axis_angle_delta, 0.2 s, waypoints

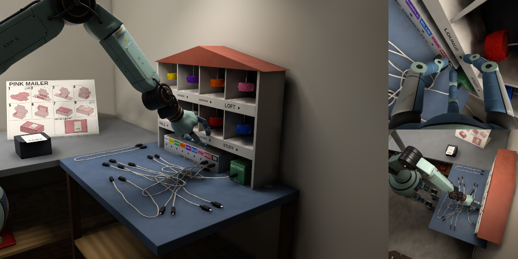R 703 -54 125, 74 3 -67, 37 -85 36, 31, tips 0 -20 147, 27 16 150, -17 10 147. Base. Camera -17 -975 454, 58 78 -24, 80 -59 1

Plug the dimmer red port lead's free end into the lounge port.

position: -2.6 -0.4 -1.0; rotation: 0.00 -0.99 -0.11 5.1; gripper: 3.1; thumb: 0.0 0.0 -0.1; index: -0.3 -0.2 -0.2; middle: 0.0 0.0 0.0
base: 0.0 0.0 0.0
